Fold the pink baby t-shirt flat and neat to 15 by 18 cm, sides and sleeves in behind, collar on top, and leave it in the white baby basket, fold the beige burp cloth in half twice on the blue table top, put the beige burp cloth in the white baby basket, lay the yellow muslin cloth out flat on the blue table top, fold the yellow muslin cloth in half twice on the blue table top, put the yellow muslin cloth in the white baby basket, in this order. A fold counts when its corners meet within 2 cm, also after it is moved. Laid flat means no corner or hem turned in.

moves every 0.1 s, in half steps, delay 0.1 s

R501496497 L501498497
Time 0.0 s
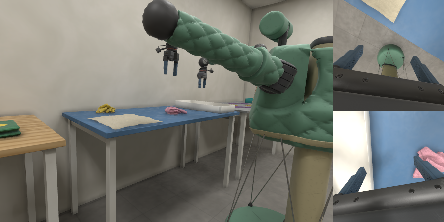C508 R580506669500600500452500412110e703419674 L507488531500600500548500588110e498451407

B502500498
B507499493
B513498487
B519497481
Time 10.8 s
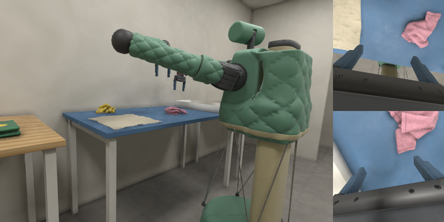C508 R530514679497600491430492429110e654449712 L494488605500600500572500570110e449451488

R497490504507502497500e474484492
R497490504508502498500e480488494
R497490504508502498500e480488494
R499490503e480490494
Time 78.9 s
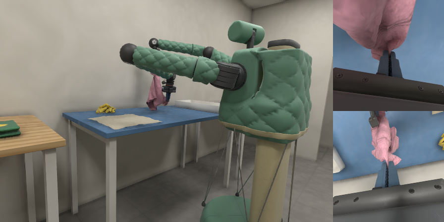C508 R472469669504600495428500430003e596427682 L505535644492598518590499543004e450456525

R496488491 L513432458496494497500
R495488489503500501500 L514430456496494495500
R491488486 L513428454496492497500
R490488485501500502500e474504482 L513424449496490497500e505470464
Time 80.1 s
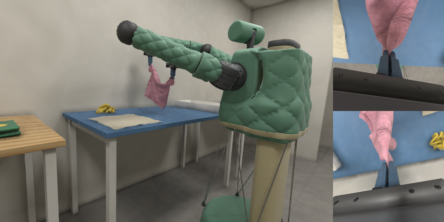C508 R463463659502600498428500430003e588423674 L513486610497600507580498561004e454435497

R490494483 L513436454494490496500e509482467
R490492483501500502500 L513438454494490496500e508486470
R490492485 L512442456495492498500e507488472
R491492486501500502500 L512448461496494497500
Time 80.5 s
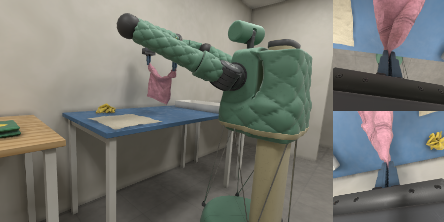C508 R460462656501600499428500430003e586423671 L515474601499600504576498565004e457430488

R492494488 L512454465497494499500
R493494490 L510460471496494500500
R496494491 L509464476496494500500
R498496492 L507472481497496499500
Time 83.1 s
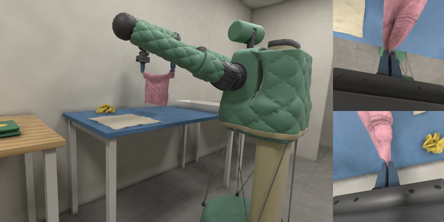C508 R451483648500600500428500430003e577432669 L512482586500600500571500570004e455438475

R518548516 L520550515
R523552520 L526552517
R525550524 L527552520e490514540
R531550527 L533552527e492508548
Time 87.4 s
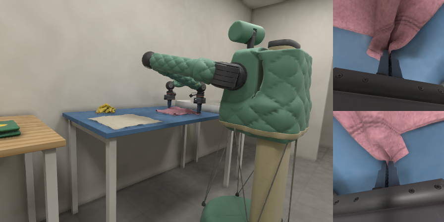C508 R510560707500600500428500430003e631465712 L572560643500600500571500570004e474460579

hold
L501496497500500500510
L501494497500500500516
L499494498
L499492498500500500506
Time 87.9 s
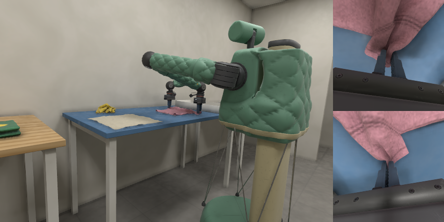C508 R510560707500600500428500430003e631465712 L572559643500600500572500570020e474460579

L500490496
L504488494500500500504
L504484494
L503480496500500500503
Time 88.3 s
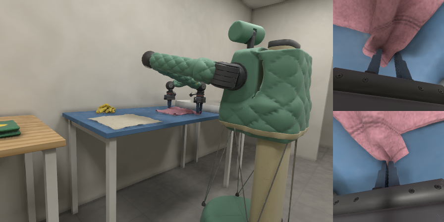C508 R510560707500600500428500430003e631465712 L573558642500600499572500570030e474459579

L498474496500498500500
L494464496501494502500e498482490
L489456496503490501500e494478483
L485452496502488499503e488478475
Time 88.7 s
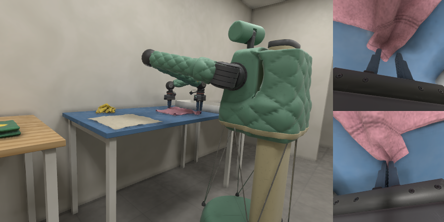C508 R510560707500600500428500430003e631464712 L572551642499600500569501572033e473454576

L482460495500486500500e487488477
L478470495500484500500e488494479
L476486496500482500500
L472494498500482500500
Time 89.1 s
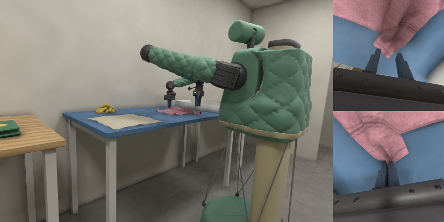C508 R510559707500600500428500430003e631464712 L567544642500600500561500580036e471450571

L464498499500478500500
L458500500500476500500
L450500502500474500500
L444500504500472500500
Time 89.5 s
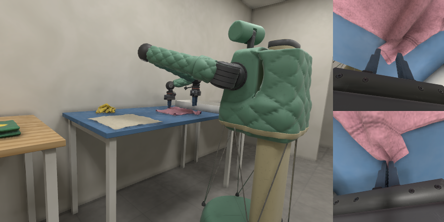C508 R510560707500600500428500430003e631464712 L559544642500600500546500589036e467450565

L440500504500468500500
L438502505500468500500e480508467
L435502507501466502500
L430502507501466502500
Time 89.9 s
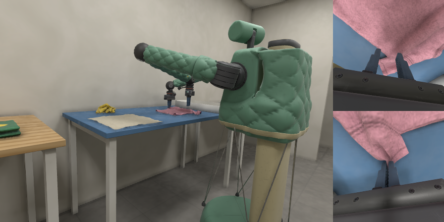C508 R510560707500600500428500430003e631465712 L545545644500600500524500597036e462450557

L428502508500466500500
L424502507500464500500
L424504507501464502500
L425504509501464502500e485512474
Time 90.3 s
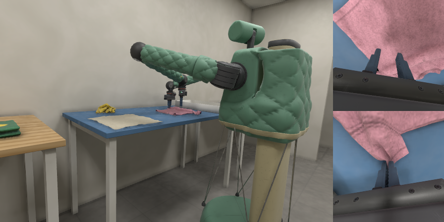C508 R510560707500600500428500430003e631464712 L529546646500600499497501600036e458452548

L429502509502464499500e489510477
L426502508502464499500
L428502508501466502500
L431502509501468502500
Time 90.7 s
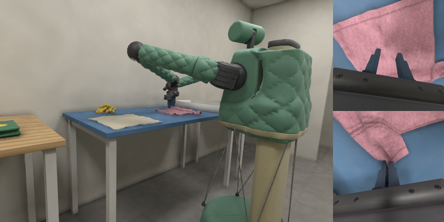C508 R510559707500600500428500430003e631465712 L511548648500600500466500594036e455453542

L435502509500470500500
L437502508500470500500
L442502508501472502500e496510497
L447502505501474502500e497508499
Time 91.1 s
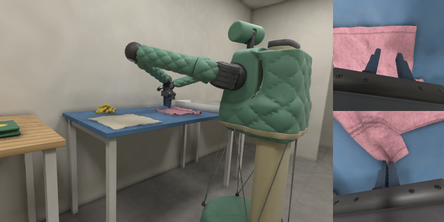C508 R510560707500600500428500430003e631465712 L498549650500600500448500585036e454454538

L452500505500478500500
L459500506500480500500
L467500505500484500500
L472500502501488502500
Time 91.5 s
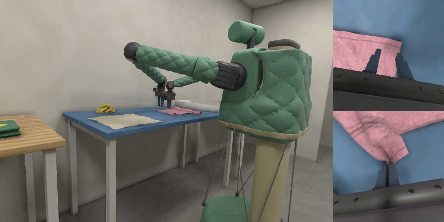C508 R510560707500600500428500430003e631465712 L487550652500600500434500575036e453455536

L480498501501492502500
L489498501500494500500
hold
hold
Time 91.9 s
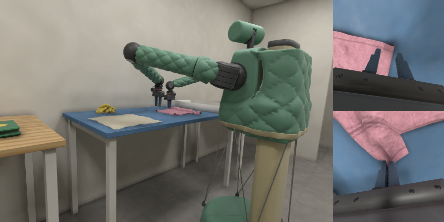C508 R510559707500600500428500430003e631465712 L484550652500600500430500572036e453456536

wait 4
L502496499
hold
hold
hold
L510498493500500500506
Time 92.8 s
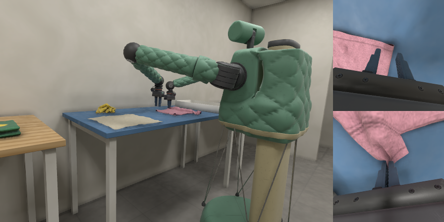C508 R510560707500600500428500430003e631465712 L484550653500600500430500572036e453456536

L518500487500500500519
L527500478
L537502471500500500516e500500500
L546504467
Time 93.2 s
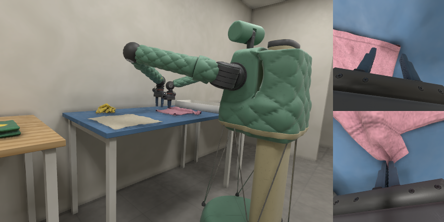C508 R510560707500600500428500430003e631465712 L490551648500600500430500572072e453455534

L550504465500498500513
L550506465
L548508466500500500506
L537508471
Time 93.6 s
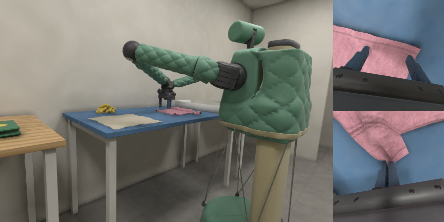C508 R510559707500600500428500430003e631465712 L501553641499600500430500571091e452454532

L528510475
L522516481
L515520486e498514510
L509522491e499514512
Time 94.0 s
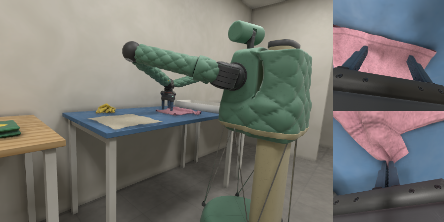C508 R510559707500600500428500430003e631465712 L505556637500600500430500571091e452455532

L506520493
L504516494
L503510496
L502506499
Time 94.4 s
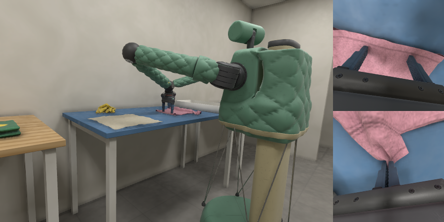C508 R510560707500600500428500430003e631465712 L506561636500600500430500571091e452457533

L502504499
L498500496
L495498494
L492500488
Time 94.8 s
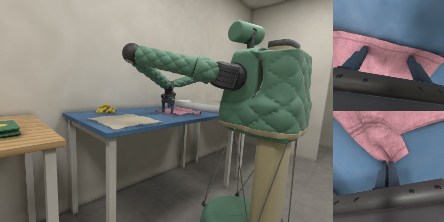C508 R510559707500600500428500430003e631465712 L505561636500600500430500571091e451457532

L489500485
L488498484
L489498485
L490500489
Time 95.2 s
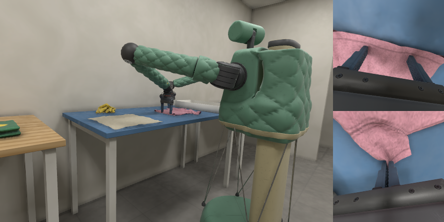C508 R510559707500600500428500430003e631465712 L503561633500600500430500571091e450458529

L494498492500500500497
L496490495
L497482499500500500494
L497472504
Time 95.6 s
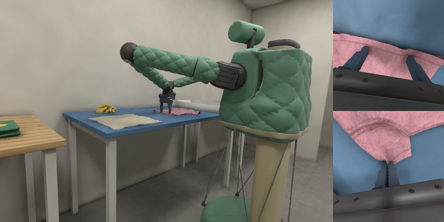C508 R510560707500600500428500430003e631465712 L501559633500600500430500571085e450457527

L495464504500500500496e504486505
L494466507
L493472508500500500493
L487484510
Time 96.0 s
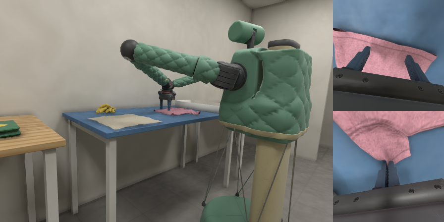C508 R510559707500600500428500430003e631465712 L500553634500600500430500571074e451454526

L481492516500500500491
L475494521
L471494523501500502490
L466494525
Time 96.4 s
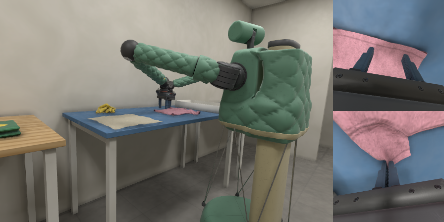C508 R510560707500600500428500430003e631465712 L494552639500600500430500571055e451454527

R502496499 L462494527500500500491
L462496527e501512521
L462496527500500500493e502512523
L467494524e502514523
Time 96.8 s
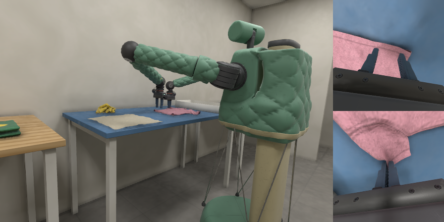C508 R510559707500600500428500430003e631464712 L485552645500600500430500571039e451455530

L472496520501500502497e502512519
L480496514
L486496509
hold
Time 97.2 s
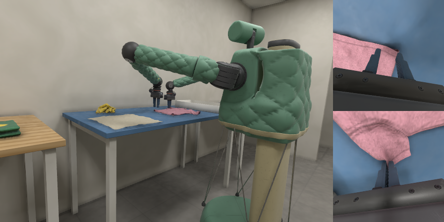C508 R510559707500600500428500430003e631465712 L480552648500600500430500571036e452456532

hold
hold
L499502503
L497508508502500499500
L497514512
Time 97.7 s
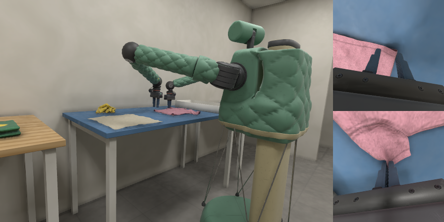C508 R510559707500600500428500430003e631465712 L480552649500600500430500571036e452457532

L496518515
L497518512
L499516507
L499514503
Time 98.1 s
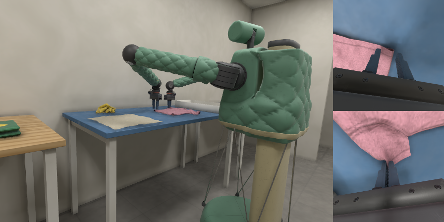C508 R510560707500600500428500430003e631465712 L479557652500600500430500571036e452460535

L500514500
L502512499
L502510499
L502508499
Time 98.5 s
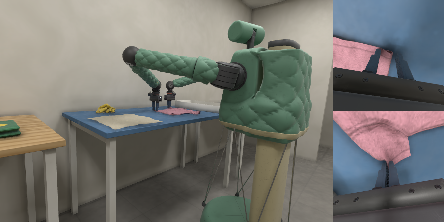C508 R510559707500600500428500430003e631465712 L479560653500600500430500571036e452462536

L502504499500500500493
L503500496
L506498493500500500487
L506498493
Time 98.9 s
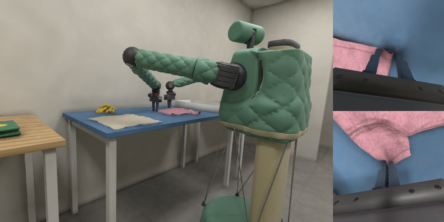C508 R510559707500600500428500430003e631465712 L479561652500600500430500571023e452462536

L506500495500500500494
L506498495
L506498493500500500495
L504500494
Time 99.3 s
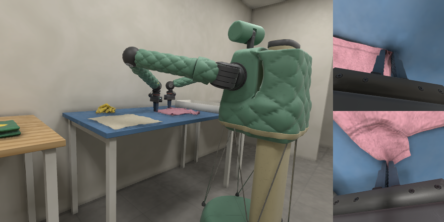C508 R510559707500600500428500430003e631465712 L480561651500600500430500571012e451462535

L506498495502500499496
L506498495
L506500493500500500495
hold
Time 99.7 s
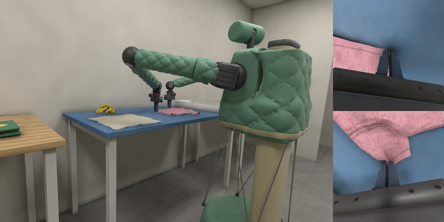C508 R510559707500600500428500430003e631465712 L481561651501600501430500571003e451462535

L505498496
hold
hold
hold
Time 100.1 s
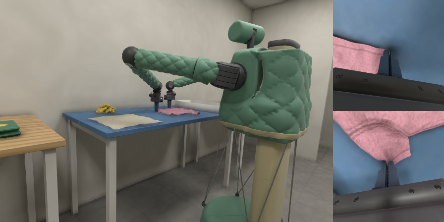C508 R510559707500600500428500430003e631465712 L482561650501600500430500571003e451462534

R503488496501500502500 L501496497502500504500
R506476493504500505500 L501492497504500505500e502500510
R510462489508500507500 L503486496507500506500e502494504
R514454487509500509500 L505482496509500509500
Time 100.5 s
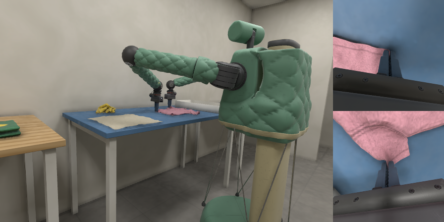C508 R511555706497600503428500430003e634461712 L482560650498600503430496571003e451459533

R516452483509500509500 L504482494511500510500
R518454482511500510500 L503480496512500512500
R520454477513500514500e521476499 L505482496513500514500
R526458472514500515500e528472498 L506482495516500515500
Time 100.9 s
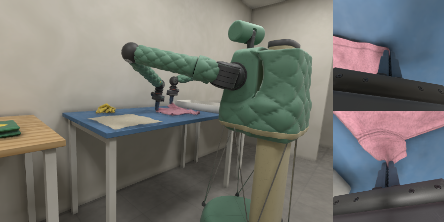C508 R514546702488599512428500430003e642455712 L482557649489599512431483570003e451456530

R531460467516500515500 L507482492517500516500
R536460463518500516500 L510482489518500518500
R537470462519500517500 L510486489518500518500
R539480461518500518500 L508490489518500518500e500496496
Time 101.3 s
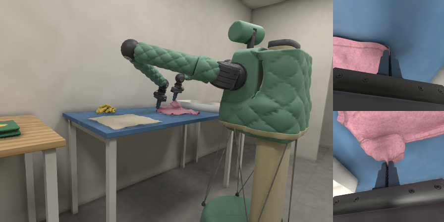C508 R522538695476594525428500430003e652449712 L484553647476594525434465567003e451453526

R538492460518500518500 L510496489519500517500e499502498
R538500460518500518500 L512498488519500517500
R539508457517500516500 L512500488518500518500
R541514456518500516500e512518506 L512500488518500518500
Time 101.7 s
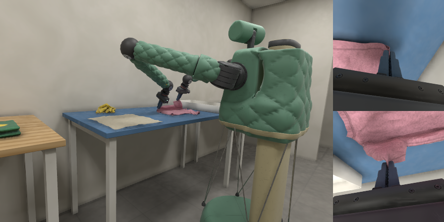C508 R530538686464585537428500430003e660449713 L486553645464585538440448561003e451453524

R539516457517500516500e507518506 L512500488518500518500
R535516461516500515500 L510500489517498516500
R534522464516500515500 L510502489516500515500
R531528467516500515500 L510504489515500513500
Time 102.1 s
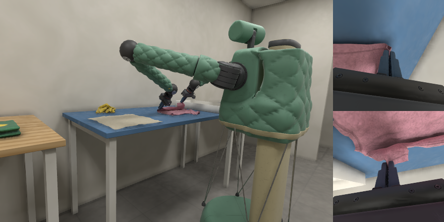C508 R538542678454575547429500430003e662453714 L489554643454575548447434553003e450457524

R531534467513500514500e488542508 L508506489513500514500
R528534471512500512500e484540508 L508506489513500514500e499522512
R521528479511500508500e485536505 L507504492511500510500e496518511
R515520484508500507500e484528503 L506502493508500507500
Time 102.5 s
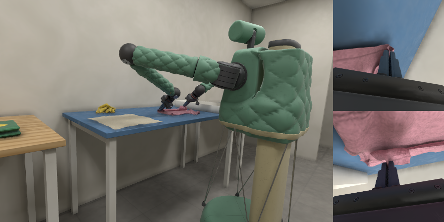C508 R544551672447565554429500430003e660461716 L491555641447565555454424546003e449461525

R506508490e490516502
hold
L502498499
hold
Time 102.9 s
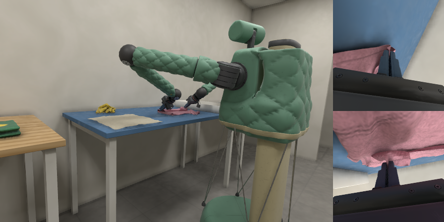C508 R545551671446564555429500430003e660463716 L491556641447564555455423546003e449461525

R502498499
hold
L499496498
R502498499
L499498498
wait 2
